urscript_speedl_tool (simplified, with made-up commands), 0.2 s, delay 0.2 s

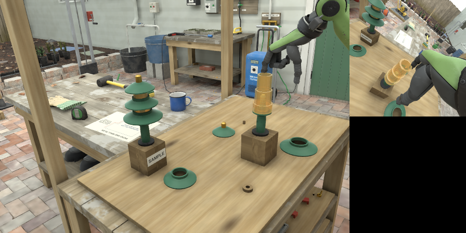R 288 258 826, 0 100 0, -73 0 69, 55, tips 15 1 125, 14 99 124, 6 44 74, -10 40 66. Base. Camera 546, -3 40 92, 100 7 0

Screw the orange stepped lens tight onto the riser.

speedl(in_tool([-0.001, 0.002, 0.000, 0.00, 0.00, 0.00]), a=5)
rq_move(155)
set_thumb([0.000, 0.000, 0.000])
set_index([0.001, -0.006, 0.001])
set_middle([0.000, 0.000, 0.000])
set_ring([0.000, 0.000, 0.000])
set_base([0.000, 0.000, 0.00])
